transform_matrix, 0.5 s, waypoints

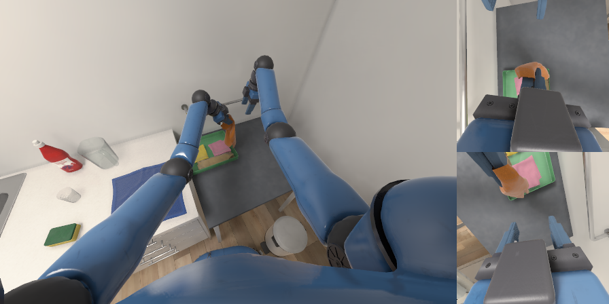R 761 -227 1140, 15 19 -97, 99 4 16, 64. L 723 -127 1091, 22 -57 -79, -97 -4 -24, 6. Base. Head -10 52. Camera 105 -13 1631, 60 -11 -79, -17 -98 0
right matrix: -0.071 0.986 0.149 0.761 0.980 0.042 0.194 -0.227 0.185 0.160 -0.970 1.140; gripper: 0.064
left matrix: -0.101 -0.971 0.218 0.723 -0.819 -0.043 -0.572 -0.127 0.564 -0.237 -0.791 1.091; gripper: 0.006
base: 0.000 0.000 0.000
head: -0.176 0.909

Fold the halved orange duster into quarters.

right matrix: 0.175 0.967 0.184 0.778 0.938 -0.221 0.267 -0.247 0.299 0.126 -0.946 1.164
left matrix: -0.333 -0.916 0.223 0.729 -0.884 0.221 -0.413 -0.109 0.329 -0.334 -0.883 1.114; gripper: 0.005
